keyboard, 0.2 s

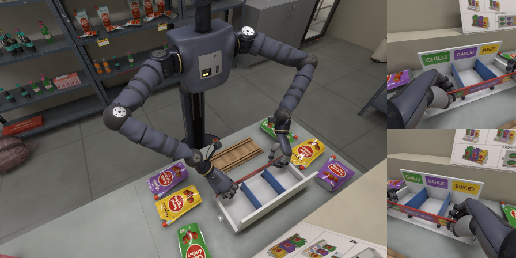R 130 753 346, 51 83 23, 47 -5 -88, 0, tips 18 44 123, 23 57 122, 4 57 125, -13 72 122, -28 74 109. L 323 755 448, -49 82 -31, -48 4 88, 0, tips 16 -43 123, 20 -56 122, 5 -56 125, -13 -72 121, -27 -74 110. Base. Camera 1658, -4 75 66, 100 5 0

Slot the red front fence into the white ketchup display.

R> d2 f2 L> d2 f1
